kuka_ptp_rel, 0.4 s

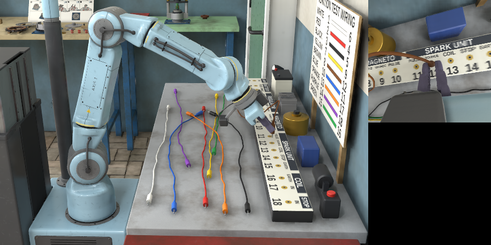R joints -13 8 -24 109 15 28 -33, 581 -60 80, 66 -1 -75, -1 -100 1, 10. Torso joints 276. Base. Camera 412 -1302 597, -5 92 -38, 100 4 -1

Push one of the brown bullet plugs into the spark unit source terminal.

PTP_REL {A1 0.31, A2 0.35, A3 0.28, A4 0.23, A5 0.81, A6 -0.56, A7 -0.49}
GRIP(0.0)
